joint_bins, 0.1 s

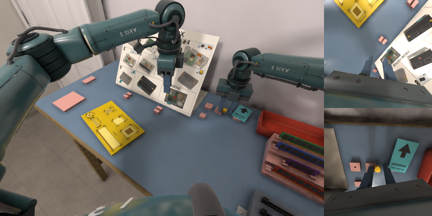R joints 95 18 -111 61 -76 76 -134, 585 -129 25, 0 1 -100, -9 -100 -1, 28. L joints 92 23 -81 80 -90 100 150, 521 97 143, 0 -1 -100, 100 6 0, 29. Torso joints 407. Base. Camera 109 19 439, 70 17 -69, 23 -97 0

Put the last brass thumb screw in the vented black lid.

128 128 128 128 128 128 128 38 128 128 128 128 128 128 128 67 128 128 128 128
